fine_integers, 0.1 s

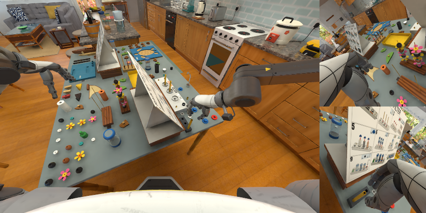R 438 -178 160, 0 0 -100, 64 77 0, 28, tips 15 29 134, 26 73 136, 7 73 135, -11 43 71. L 513 437 283, 0 0 -100, -100 0 0, 104, tips 9 10 133, 25 -112 135, 7 -113 135, -11 -113 131. Base. Head 0 50. Camera 130 0 599, 64 0 -77, 0 -100 0
43769,-17785,15988,-10766,-29512,2,2761,1497,2877,13426,2557,7263,13557,696,7253,13541,-1070,4331,7102,51326,43656,28271,22202,-22196,-10,10370,877,989,13310,2490,-11247,13484,652,-11255,13531,-1135,-11314,13132,0,0,0,-14,8741

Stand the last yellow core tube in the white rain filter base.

44023,-17123,12918,-10771,-29528,-7,2766,1487,2916,13422,2556,7333,13558,694,7258,13538,-1074,4376,7049,51405,43694,28225,22203,-22198,-3,10370,877,989,13310,2490,-11247,13484,652,-11255,13531,-1135,-11314,13132,17,-1,1,-10,8741
